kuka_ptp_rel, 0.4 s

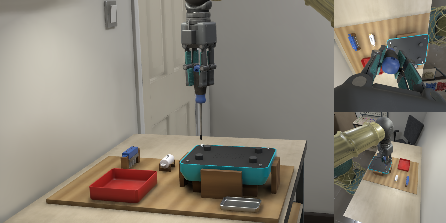R joints 133 30 67 101 -54 -84 0, 676 -38 1126, 0 0 -100, -88 47 0, 31. Torso joints 525. Base. Camera 394 1362 1339, 25 -95 -20, -97 -25 -4

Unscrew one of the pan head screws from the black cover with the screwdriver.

PTP_REL {A1 6.40, A2 -3.03, A3 -8.73, A4 0.08, A5 5.76, A6 5.30, A7 44.34}
GRIP(0.0)
SET_torso({t1 1.4})
